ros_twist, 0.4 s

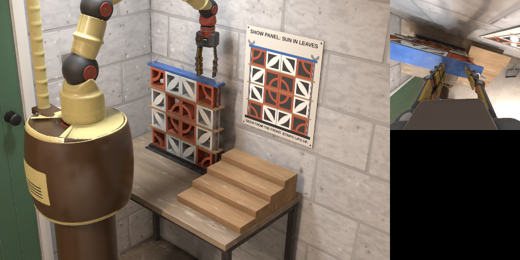R 679 30 485, 0 0 -100, 38 -92 0, 56. Base. Camera -917 -1639 1255, 61 67 -41, 74 -67 1

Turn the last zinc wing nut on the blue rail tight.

twist: {linear: {x: 0.012, y: -0.115, z: -0.003}, angular: {x: 0.00, y: 0.00, z: 0.00}}
gripper: {position: 0.056}
cmd_vel: {linear: {x: 0.000, y: 0.000}, angular: {z: 0.000}}
